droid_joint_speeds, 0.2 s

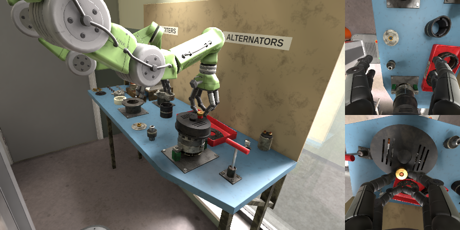R joints -12 19 26 58 133 130 42, 580 -94 187, 1 0 -100, -23 97 0, 24, tips 16 -21 147, 18 19 147, -18 7 142, -18 -9 143. L joints -5 7 22 85 117 151 -58, 507 161 195, 0 0 -100, 100 0 0, 126, tips 19 74 147, 18 -73 147, -18 -73 147, -18 74 147. Torso joints 848. Base. Camera 64 -592 500, 54 73 -43, 82 -58 4

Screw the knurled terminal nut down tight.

[0.00, 0.01, -0.01, -0.02, 0.01, -0.01, 0.01, 0.70, 0.005, -0.045, -0.004, 0.000, 0.043, 0.000, 0.000, 0.078, 0.015, 0.000, -0.073, 0.015, 0.00, 0.01, -0.01, -0.01, 0.01, -0.01, 0.01, 0.00, 0.000, 0.000, 0.000, 0.000, 0.000, 0.000, 0.000, 0.000, 0.000, 0.000, 0.000, 0.000, 0.000, 0.000, 0.000, 0.00]
